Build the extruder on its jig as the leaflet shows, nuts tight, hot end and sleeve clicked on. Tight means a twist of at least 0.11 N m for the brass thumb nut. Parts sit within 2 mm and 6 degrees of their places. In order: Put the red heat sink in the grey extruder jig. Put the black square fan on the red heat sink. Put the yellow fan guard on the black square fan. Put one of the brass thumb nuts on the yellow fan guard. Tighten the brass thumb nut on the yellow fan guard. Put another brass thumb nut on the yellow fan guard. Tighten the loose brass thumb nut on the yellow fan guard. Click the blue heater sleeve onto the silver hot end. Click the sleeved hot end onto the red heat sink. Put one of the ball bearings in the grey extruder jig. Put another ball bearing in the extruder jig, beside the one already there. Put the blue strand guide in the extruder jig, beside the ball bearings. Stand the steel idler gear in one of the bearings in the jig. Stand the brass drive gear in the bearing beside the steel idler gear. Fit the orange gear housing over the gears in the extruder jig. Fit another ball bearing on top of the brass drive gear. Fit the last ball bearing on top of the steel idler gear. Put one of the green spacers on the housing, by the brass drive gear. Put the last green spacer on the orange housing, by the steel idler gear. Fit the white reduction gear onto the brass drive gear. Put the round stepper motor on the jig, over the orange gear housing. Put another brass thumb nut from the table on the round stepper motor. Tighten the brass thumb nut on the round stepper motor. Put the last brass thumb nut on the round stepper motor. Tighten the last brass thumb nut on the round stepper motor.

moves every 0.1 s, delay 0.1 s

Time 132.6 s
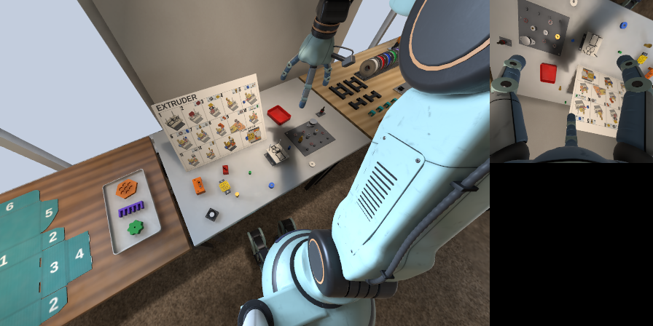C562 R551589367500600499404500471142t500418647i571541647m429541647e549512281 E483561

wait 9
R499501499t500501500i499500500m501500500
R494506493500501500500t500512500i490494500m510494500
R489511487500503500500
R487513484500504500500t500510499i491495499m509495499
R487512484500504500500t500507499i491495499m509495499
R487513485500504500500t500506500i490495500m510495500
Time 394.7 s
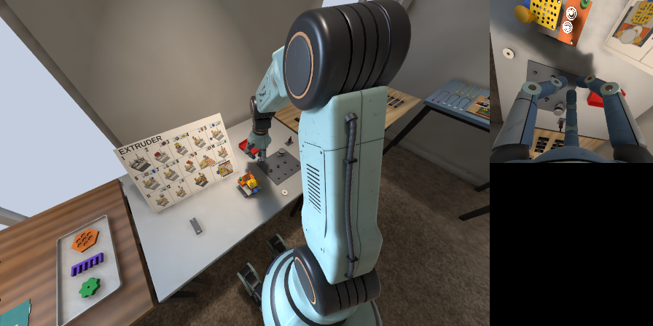C552 R517641368500600500456500590016t500484647i514508647m486508647e531521304 E464551

B507462500
B507462500
B507463500
B507465500
B506467500
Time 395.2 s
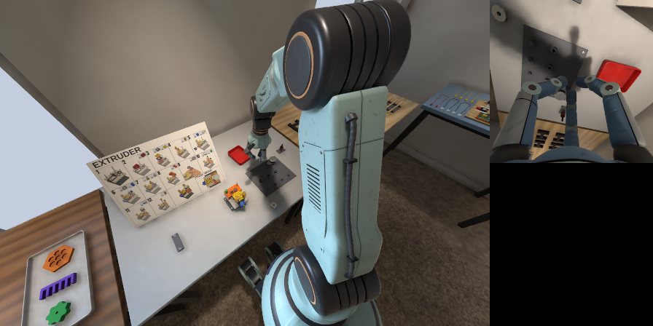C552 R517641368500600500456500590016t500484647i514508647m486508647e529521302 E464551

B506469500
B506472500
B505475500
B504478500
B503482500
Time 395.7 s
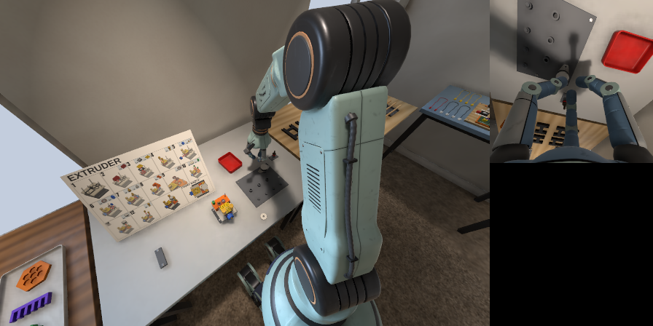C552 R517641367500600500456500590016t500484647i514508647m486508647e530521303 E464551

B502486500
B502490500
B501494500
hold
hold
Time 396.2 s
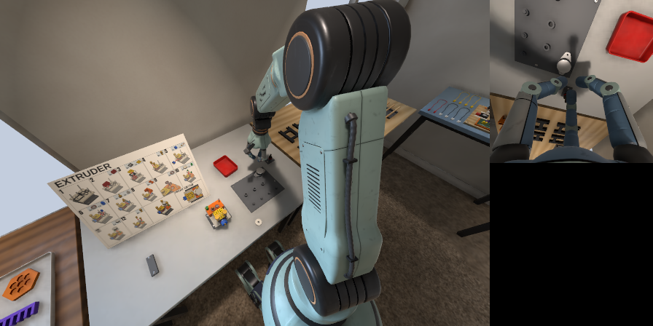C552 R517641367500600500456500590016t500484647i514508647m486508647e529521302 E464551

hold
hold
hold
R490503511502494499500t500492500i507504500m493504500
R478505522503486498500t500490500i509505500m492505500
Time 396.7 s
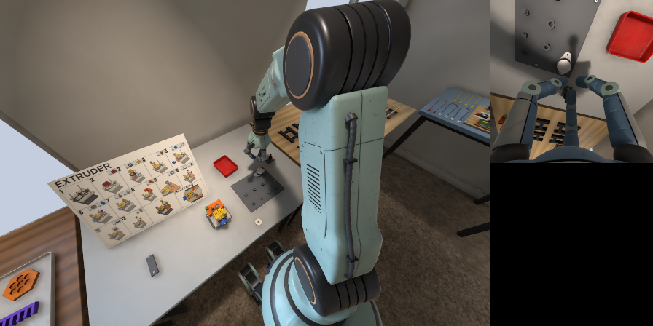C552 R517641368500600500455500589017t500484647i514509647m486508647e529522303 E464551

R467508533506477498500
R460510540508470498500i504502500m496502500
R456511543510464498500
R453511543512459499500
R450511538513456502500
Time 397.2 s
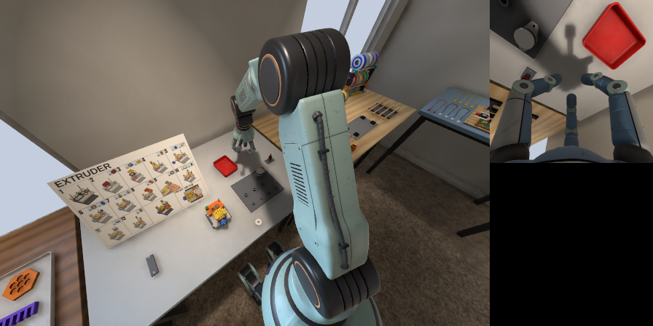C552 R497646388500599514416493554035t500474647i522513647m478513647e519533315 E464551

R446511532514454504500
R443512524513453506500
R440512517512452508500
R440511508511454510500
R439511500509455511500
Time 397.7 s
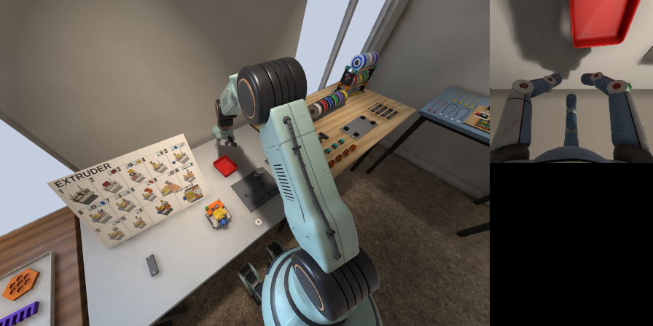C552 R466652402473593524407480469036t500474647i522513647m478513647e512544323 E464551

R438511494507457511500
R439511490505461511500
R444510489503466511500
R451510490501473509500
R463514492500481507500
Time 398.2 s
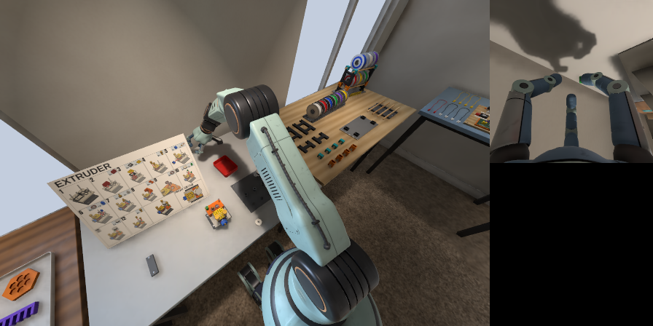C552 R433658397445584502455473415036t500474647i522513647m478513647e503563331 E464551

R477516495500489504500
R489510498
R497503499500499501500
hold
hold
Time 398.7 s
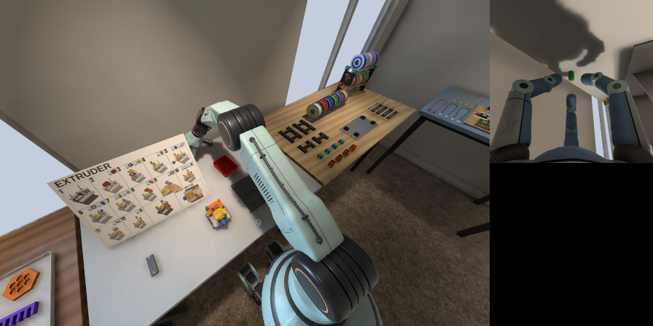C552 R424663395442581494469471410036t500474647i522513647m478513647e500571333 E464551

R495502500t500505500i495497500m504498500
R489503500
R487504499500500501500m504498500
R488505499t500504498i495497498m505497498
R490509499t500501500i499500500m501499500
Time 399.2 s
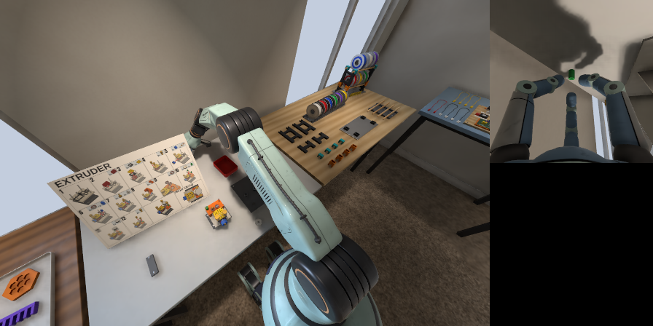C552 R420664395441581494469471410026t500479647i518510647m481511647e498575333 E464551

R491511500
R495508500
Ri501500500
hold
hold
R501501500t500504500i497498500m504498500
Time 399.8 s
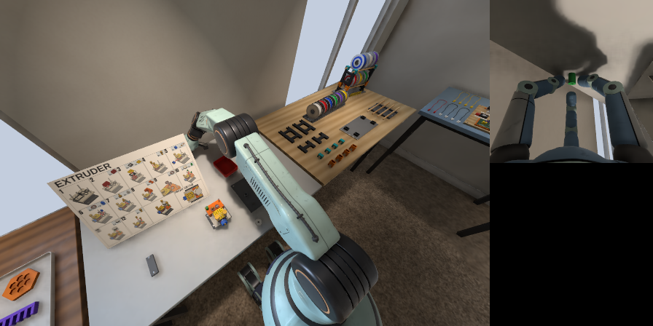C552 R417668395441581494469471410025t500480647i517510646m482510646e496578333 E464551

R502501500500500499500t500504498i496498498m504498498
R502501500t500505500i496498500m504498500
R502501500t500504500i497498500m504498500
hold
Rt500504500i497498500m504498500
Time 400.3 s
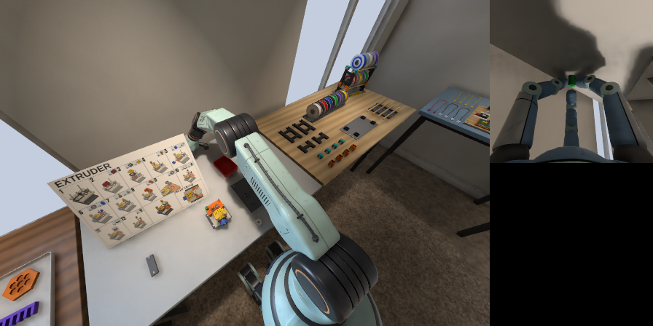C552 R418668395442581494469471410013t500486646i513508646m487507646e496578333 E464551

Rt500502499i498499499m502499499
Rt500504498i495497497m504497497
Rt500501498i497498498m502499498
Rt500503499i497497499m502499499
R500498500500498500500
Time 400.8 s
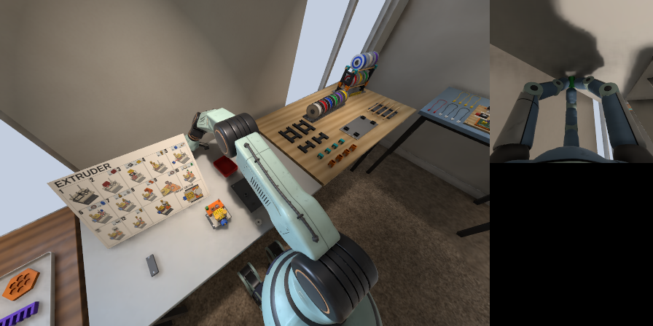C552 R418668395442581494469471410008t500488645i511507645m491505644e496578333 E464551

R505489502500489500500
R512482504500480500500
R522487505500485500500i497497498m501499500
R530496505500494500500i496496497m502499499
R534499505t500504498
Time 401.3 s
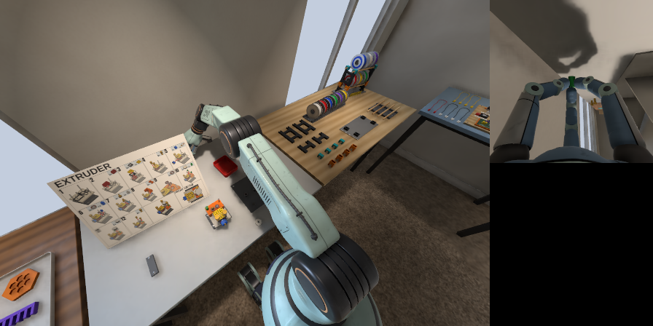C552 R427663396444581482488471405007t500488646i511507646m492505645e501580336 E464551

R533499506m503499499
R533500506
R534500506i496496498m502499499
R533501505
R532502505
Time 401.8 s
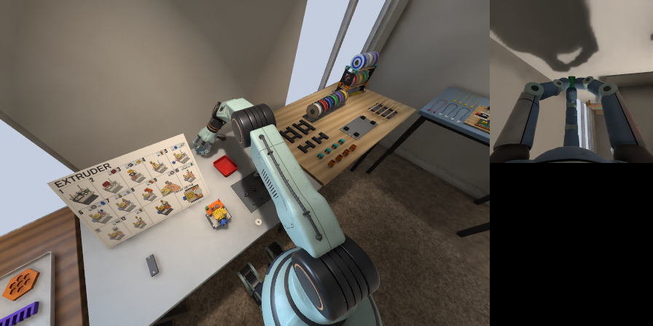C552 R445663399444581482488471405006t500488646i510507646m493504644e510573338 E464551

R525509504
R515514503
R506511501i496495497m500499500
hold
hold
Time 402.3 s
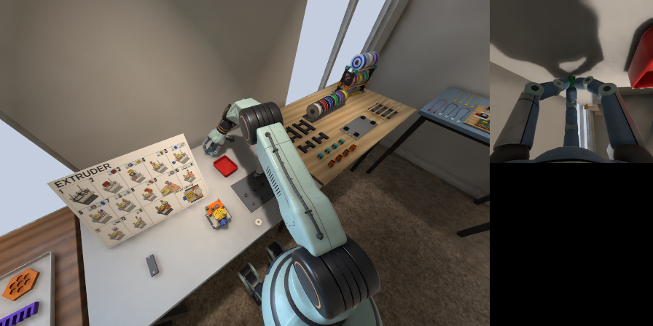C552 R453667401444581482488471405005t500488646i510507646m493504644e513573340 E464551

R500500500
hold
R500503500499502499500
R500505500499503499500i497494498
R500506499500504500500
R500500500500500500500
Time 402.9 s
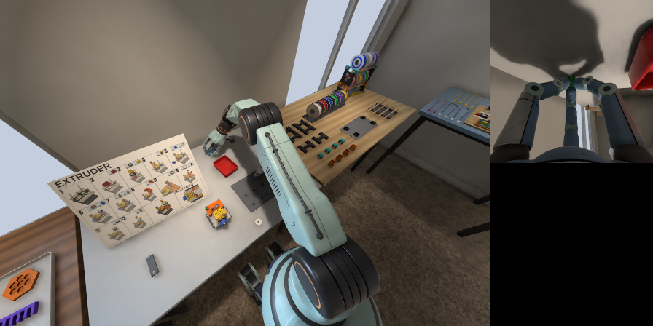C552 R453668401444581483485470406005t500488646i510506646m493504644e513573340 E464551

Rt500505498i496494497m502499499
hold
hold
hold
hold
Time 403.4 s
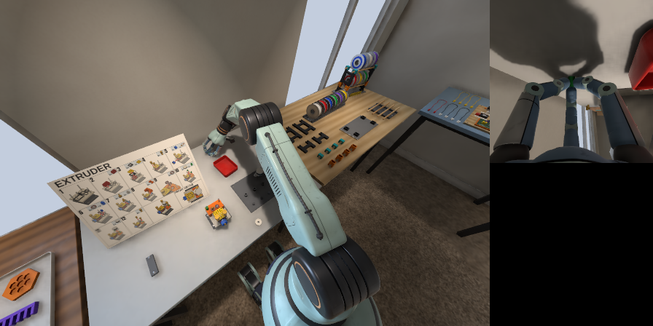C552 R453668401444581483486470406005t500489646i511506646m493504644e513574340 E464551

hold
Rt500502499i498497499m501500500
Rt500499500i501500500m499500500
Rt500497500i502501500m498501500
Rt500496500i504502500m496502500
Rt500493500i506503500m493504501
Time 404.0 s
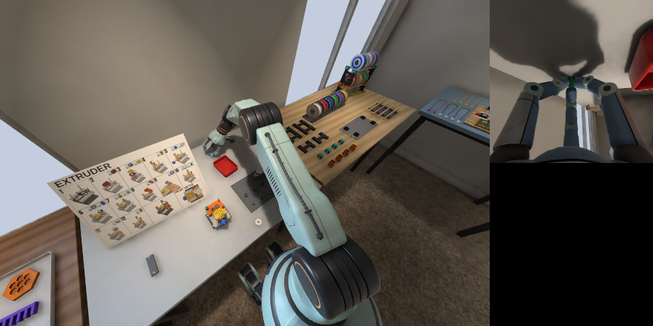C552 R453668401444581483486470406008t500486646i512507646m492504644e513574340 E464551

Rm493504502
Rm494504502
hold
Rm497502501
Rm498501501
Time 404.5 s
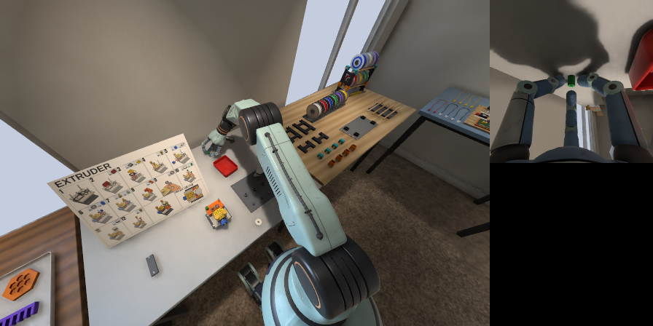C552 R453668401444581483486470406024t500480646i518510646m483510646e513574340 E464551

hold
hold
R500486499501501499500i499500500m501500500
R499474499502501494500t500504499i495498498m505497498
R498476498506503477500t500499500i500501500m500499500
R496487498509505463500t500503499i497498499m503498499
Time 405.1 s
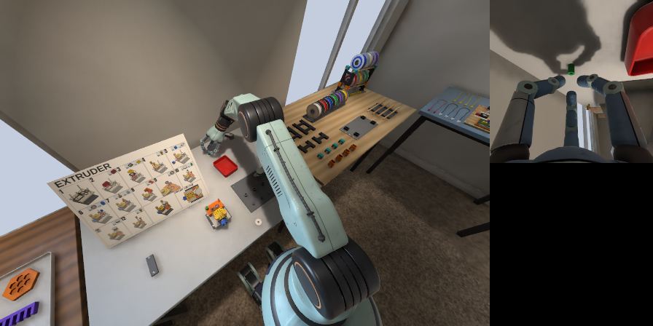C552 R452661400457589487480476405019t500482646i515509645m485508646e509566336 E464551

R495499499510506462500t500499501i501501501m498501501
R496509501509505469500i501500501
R498508501506503482500
hold
R501501500
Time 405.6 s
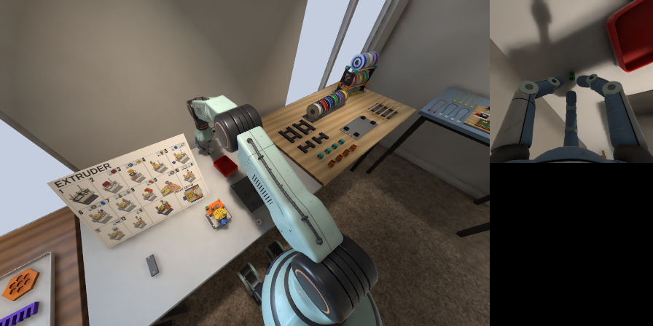C552 R452662400499600501468500405022t500481647i516509646m484509646e498570331 E464551

R501501500500500499500
hold
hold
R501507500
R501514500499500500500
